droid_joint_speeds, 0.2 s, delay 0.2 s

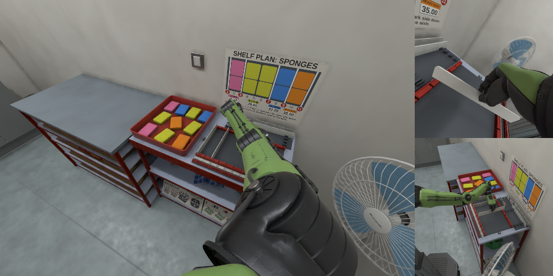R joints 33 48 39 -114 120, 305 -645 101, -20 -1 -98, -94 -30 19, 0, tips 14 40 124, 24 53 125, 6 53 126, -10 43 55. Torso joints 814. Base. Head -49 46. Camera 104 -61 716, 46 -52 -72, -75 -66 0

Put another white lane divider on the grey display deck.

[0.01, -0.04, -0.09, 0.10, 0.06, 1.00, 0.000, 0.000, 0.000, 0.000, 0.000, 0.000, 0.000, 0.000, 0.000, 0.000, 0.000, 0.000, 0.000, 0.000, 0.000, 0.00, 0.00, 0.00]
